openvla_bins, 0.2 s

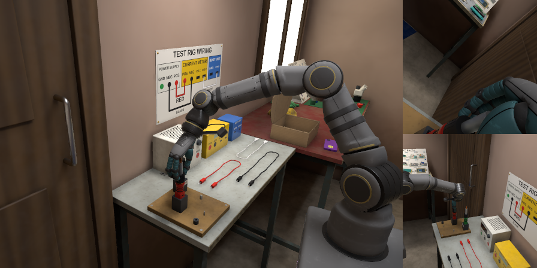R -60 114 823, -5 92 39, -69 25 -68, 20, tips 12 23 104, 20 56 105, 5 56 106. Base. Camera 559, 5 -92 -38

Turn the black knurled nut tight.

128 128 129 124 200 157 17 129 127 128 128 128 128 128 128 128 128 128 128
